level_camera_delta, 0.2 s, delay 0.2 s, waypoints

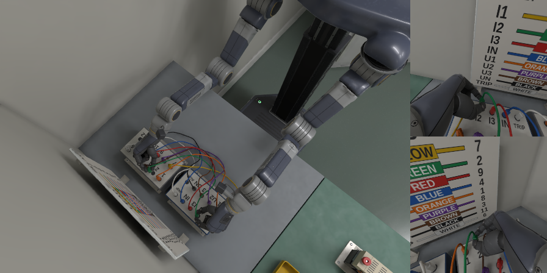R -251 948 218, 10 73 -68, -99 0 -14, 0, tips 14 36 124, 17 58 126, 7 45 63, -10 43 56, -22 42 51. L -67 948 50, -66 73 20, 28 0 96, 0, tips 17 -37 124, 16 -58 126, 7 -45 63, -10 -44 56, -22 -42 51. Base. Camera 1082, -4 94 34, 100 5 0

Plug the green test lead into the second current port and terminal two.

R500499500500499500501t502513496i502485494m500500500r500500500l500500500 L500499500500500499501t500487496i502513495m500500500r500500499l500500500
